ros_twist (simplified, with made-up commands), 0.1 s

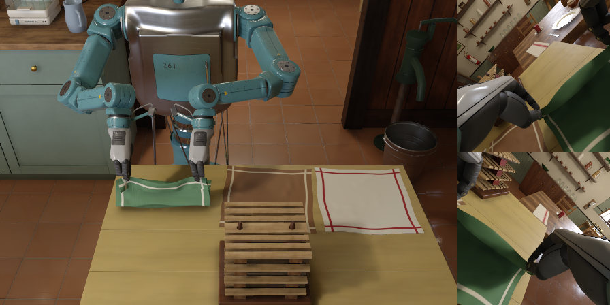R 638 -119 912, 0 0 -100, 100 -2 0, 0, tips 15 41 122, 17 54 124, 7 45 63. L 638 79 910, 0 0 -100, -100 2 0, 0, tips 14 -41 122, 17 -55 123, 7 -45 63. Base. Camera 1622 161 1779, -78 0 -62, 0 100 0

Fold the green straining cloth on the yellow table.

right_twist: {linear: {x: -0.081, y: 0.002, z: -0.028}, angular: {x: 0.00, y: 0.00, z: 0.00}}
right_gripper: {position: 0.000}
right_thumb: {thumb_x: 0.000, thumb_y: 0.000, thumb_z: 0.000}
right_index: {index_x: 0.000, index_y: 0.000, index_z: 0.000}
right_middle: {middle_x: 0.000, middle_y: 0.000, middle_z: 0.000}
left_twist: {linear: {x: -0.085, y: 0.002, z: -0.026}, angular: {x: 0.00, y: 0.00, z: 0.00}}
left_gripper: {position: 0.000}
left_thumb: {thumb_x: 0.000, thumb_y: 0.000, thumb_z: 0.000}
left_index: {index_x: 0.000, index_y: 0.000, index_z: 0.000}
left_middle: {middle_x: 0.000, middle_y: 0.000, middle_z: 0.000}
cmd_vel: {linear: {x: 0.000, y: 0.000}, angular: {z: 0.00}}
